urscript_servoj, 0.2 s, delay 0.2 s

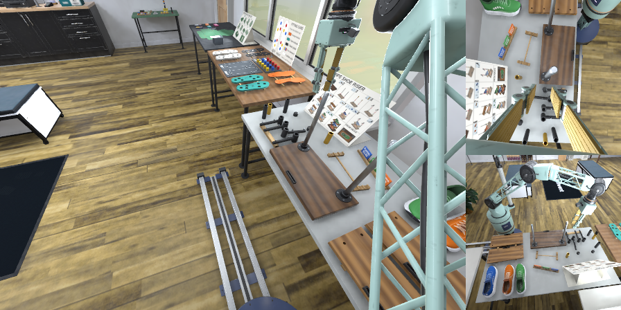R joints -26 50 48 -4 92 -25, 889 393 359, -12 -14 -98, -78 63 1, 44. Torso joints 23. Base. Head 37 48. Camera 43 258 731, 53 41 -74, 61 -80 0
servoj([-0.4544, 0.8772, 0.8313, -0.0706, 1.6003, -0.4306])
rq_move(192)
set_torso([0.023])
set_base([0.000, 0.000, 0.0000])
set_head([0.6508, 0.8363])

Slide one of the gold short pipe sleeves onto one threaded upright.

servoj([-0.4972, 1.0854, 0.5371, -0.2179, 1.7805, -0.6991])
rq_move(177)
set_base([0.000, 0.000, 0.0004])
set_head([0.6493, 0.8365])
